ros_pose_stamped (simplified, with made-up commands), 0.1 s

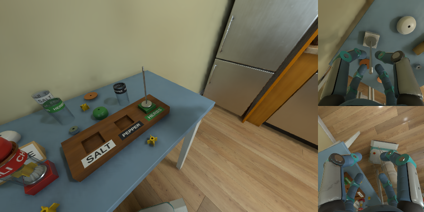R 296 -414 1125, -1 0 -100, -80 59 1, 49, tips 0 -31 123, 32 0 123, 0 31 123, -32 0 123. L 420 525 967, 0 0 -100, 47 -88 0, 26, tips 0 19 123, 20 0 123, 0 -20 123, -20 0 123. Base. Head -13 42. Camera 158 -18 1130, 73 -16 -67, -22 -98 0
right_pose: {position: {x: 0.2957, y: -0.4137, z: 1.1246}, orientation: {x: 0.450, y: -0.893, z: -0.003, w: 0.005}}
right_gripper: {position: 0.0494}
right_thumb: {thumb_x: 0.0000, thumb_y: -0.0313, thumb_z: 0.1228}
right_index: {index_x: 0.0315, index_y: 0.0000, index_z: 0.1232}
right_middle: {middle_x: 0.0000, middle_y: 0.0315, middle_z: 0.1232}
right_ring: {ring_x: -0.0315, ring_y: 0.0000, ring_z: 0.1232}
left_pose: {position: {x: 0.4197, y: 0.5246, z: 0.9666}, orientation: {x: -0.971, y: -0.241, z: 0.001, w: 0.001}}
left_gripper: {position: 0.0263}
left_thumb: {thumb_x: 0.0000, thumb_y: 0.0192, thumb_z: 0.1230}
left_index: {index_x: 0.0204, index_y: 0.0000, index_z: 0.1230}
left_middle: {middle_x: 0.0000, middle_y: -0.0204, middle_z: 0.1230}
left_ring: {ring_x: -0.0200, ring_y: 0.0000, ring_z: 0.1231}
base: {forward: 0.0000, left: 0.0000, turn_left: 0.000}
head: {pan: -0.221, tilt: 0.731}

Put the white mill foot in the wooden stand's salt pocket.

right_gripper: {position: 0.0498}
right_thumb: {thumb_x: 0.0000, thumb_y: -0.0314, thumb_z: 0.1229}
right_index: {index_x: 0.0318, index_y: 0.0000, index_z: 0.1233}
right_middle: {middle_x: 0.0000, middle_y: 0.0318, middle_z: 0.1233}
right_ring: {ring_x: -0.0318, ring_y: 0.0000, ring_z: 0.1233}
left_pose: {position: {x: 0.4198, y: 0.5247, z: 0.9667}, orientation: {x: -0.971, y: -0.241, z: 0.001, w: 0.001}}
left_gripper: {position: 0.0172}
left_thumb: {thumb_x: 0.0000, thumb_y: 0.0142, thumb_z: 0.1230}
left_index: {index_x: 0.0154, index_y: 0.0000, index_z: 0.1230}
left_middle: {middle_x: 0.0000, middle_y: -0.0154, middle_z: 0.1230}
left_ring: {ring_x: -0.0150, ring_y: 0.0000, ring_z: 0.1231}
base: {forward: 0.0000, left: 0.0000, turn_left: 0.001}
head: {pan: -0.222, tilt: 0.729}
